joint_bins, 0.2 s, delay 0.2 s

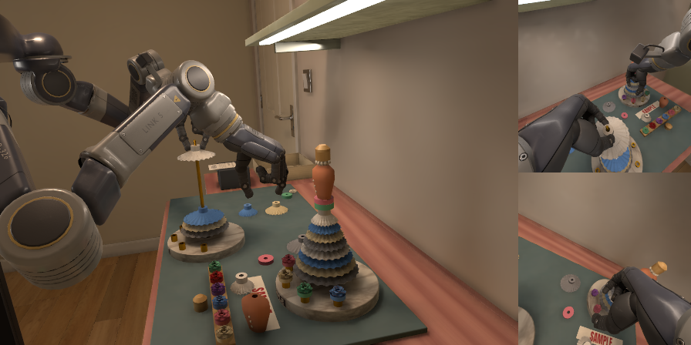R joints 42 57 -65 104 35 -88 50, 542 -160 1026, 3 14 -99, 99 -12 1, 26, tips 15 17 124, 15 73 125, 6 44 74, -10 40 66, -22 39 59. L joints 37 62 -66 122 52 -85 67, 425 15 1096, -7 -44 -89, -98 17 -1, 9, tips 15 -29 125, 15 -61 126, 7 -44 66, -10 -41 59, -21 -41 53. Torso joints 630. Base. Camera 422 -805 1245, 16 95 -27, 98 -19 -7

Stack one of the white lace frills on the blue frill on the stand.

121 122 128 114 123 142 135 55 128 127 129 127 135 130 128 128 129 128 128 128 129 128 129 144 106 101 123 106 148 117 0 128 128 128 128 128 128 128 128 128 128 128 128 128 128 128 127 128 128 128
